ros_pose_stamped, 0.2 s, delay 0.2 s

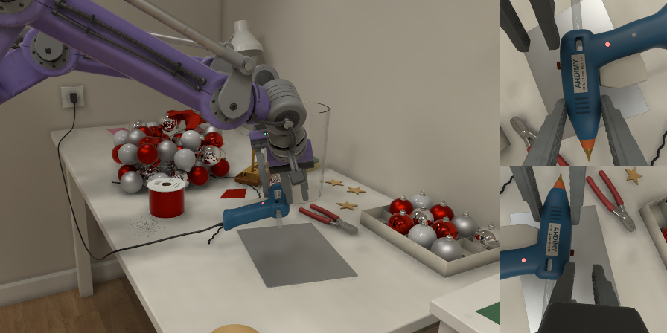R 618 -206 143, 42 31 -85, 82 -52 21, 20. L 628 -121 119, 3 -33 -94, -83 51 -21, 38. Camera 109 -889 496, 47 82 -33, 87 -49 3
right_pose: {position: {x: 0.6178, y: -0.2057, z: 0.1428}, orientation: {x: -0.830, y: -0.487, z: -0.272, w: 0.030}}
right_gripper: {position: 0.0200}
left_pose: {position: {x: 0.6280, y: -0.1207, z: 0.1192}, orientation: {x: 0.468, y: -0.867, z: 0.156, w: 0.067}}
left_gripper: {position: 0.0377}

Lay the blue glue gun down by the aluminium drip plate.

right_pose: {position: {x: 0.5948, y: -0.2603, z: 0.1983}, orientation: {x: -0.830, y: -0.485, z: -0.272, w: 0.034}}
right_gripper: {position: 0.0600}
left_pose: {position: {x: 0.6355, y: -0.1309, z: 0.0888}, orientation: {x: 0.578, y: -0.799, z: 0.139, w: 0.092}}
left_gripper: {position: 0.0281}
